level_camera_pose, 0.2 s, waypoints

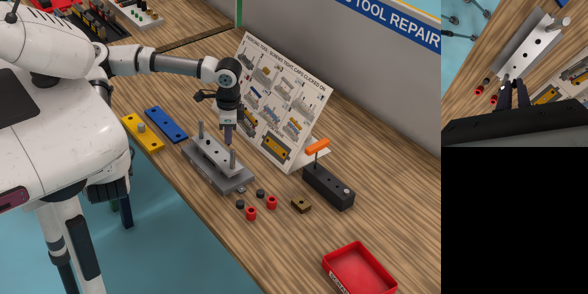R 16 984 1160, 1 100 0, 4 0 100, 12. Base. Camera 1140, 0 66 75, 100 1 0
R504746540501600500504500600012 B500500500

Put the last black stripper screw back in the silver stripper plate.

R502756541501600500501500600001
